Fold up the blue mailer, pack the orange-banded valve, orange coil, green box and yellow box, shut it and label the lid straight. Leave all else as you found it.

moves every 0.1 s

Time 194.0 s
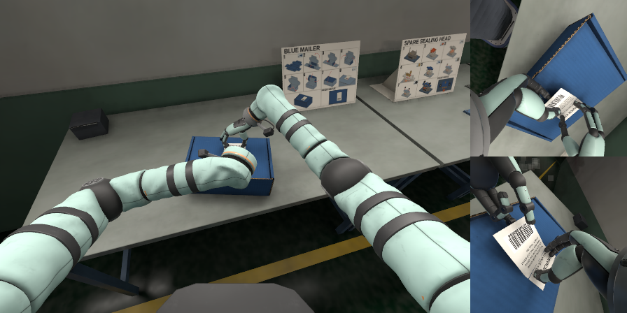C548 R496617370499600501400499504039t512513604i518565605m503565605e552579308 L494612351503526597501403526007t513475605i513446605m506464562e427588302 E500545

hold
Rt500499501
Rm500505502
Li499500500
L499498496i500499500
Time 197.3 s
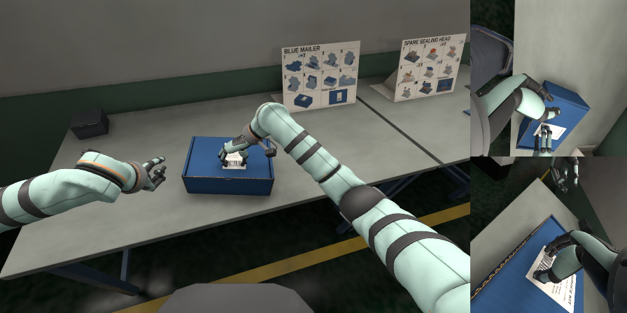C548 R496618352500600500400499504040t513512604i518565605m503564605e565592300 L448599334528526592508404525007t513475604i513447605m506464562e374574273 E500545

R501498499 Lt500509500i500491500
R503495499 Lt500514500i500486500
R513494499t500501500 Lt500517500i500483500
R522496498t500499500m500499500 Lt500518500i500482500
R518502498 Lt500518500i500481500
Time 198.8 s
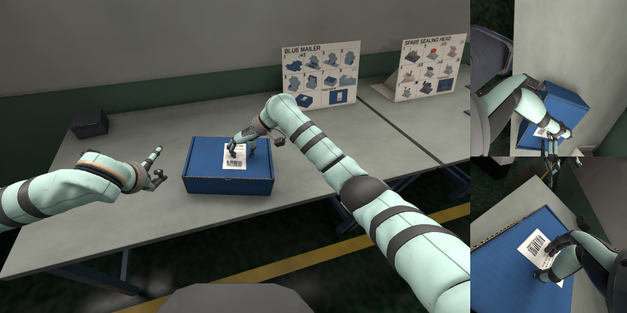C548 R502618361499600500400499504039t513513604i518565605m504565605e565587302 L448599334528526592507404525060t513511603i513413604m506464562e375574272 E500545

R502502499
R502498499
R502495502
R501494518
R501496531
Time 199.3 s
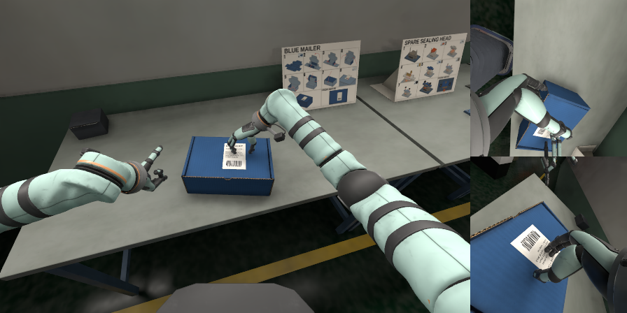C548 R503617366499600500400499504039t513513604i518565605m503566606e563584304 L448599334527526592508404525060t513511603i513413604m506464562e374574272 E500545

R501501522
R501505506
R502504499
R502501498
R503492498
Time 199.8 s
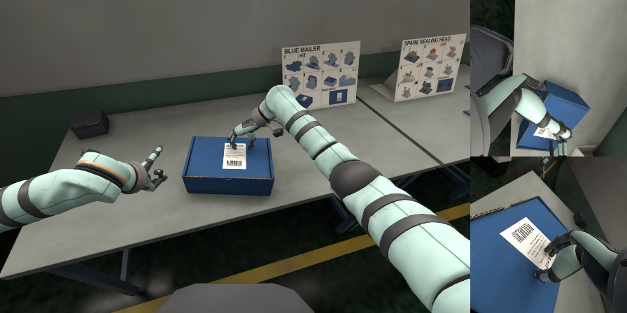C548 R503617370499600500400499504039t513513604i518565605m503566605e558580307 L448599334527526592508404525060t513511603i513413604m506464562e375574273 E500545

R506482496
R517477485500502500500
R528479473500504500500
R535482468500505500500
R537483468499505500500
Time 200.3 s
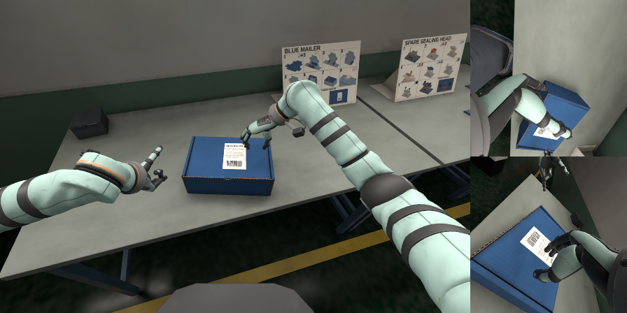C548 R515607359500600502401500510039t513513604i518565605m503566606e574584302 L448599334528526592508403525060t513511603i513413604m506464562e374574272 E500545

R537483468499504500500e539506482
R536484469499504500500e538503480
R535484469498504500500e538499480
R535483469498504500500e537496479
R533484471499504499500
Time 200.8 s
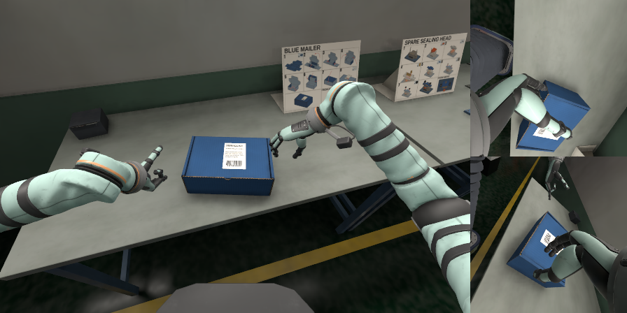C548 R534598343500600501402500519039t513513604i518565605m503566606e596586290 L448599334528526592508404525060t513511603i513413604m506464562e374574272 E500545

R528486474499504499500
R517492484
R506497494
hold
hold
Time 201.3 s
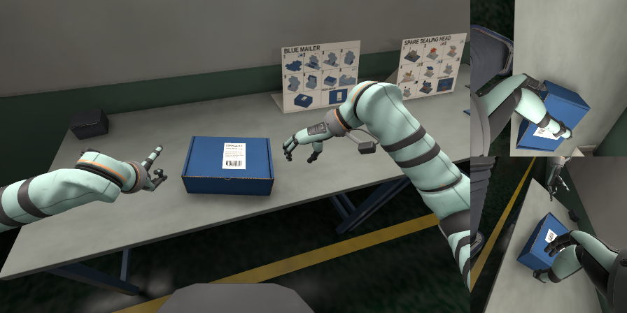C548 R540596338501600501402501521039t513513604i518565605m503566606e604583284 L448599334527526592508404525060t513511603i513413604m506464562e374574272 E500545

hold
hold
hold
hold
hold
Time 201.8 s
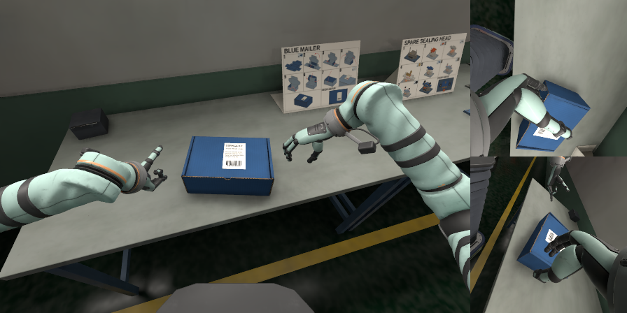C548 R540596337501600500402501521039t513513604i518565605m503566606e604583285 L448599334527526592508404525060t513511603i513413604m506464562e374574272 E500545

hold
hold
hold
hold
hold
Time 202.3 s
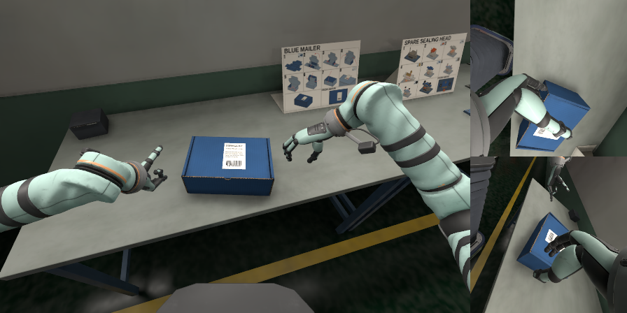C548 R540596337501600500402501521039t513513604i518565605m503566606e604583284 L448599334527526592508404525060t513511603i513413604m506464562e374574272 E500545

hold
hold
hold
hold
hold
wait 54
done
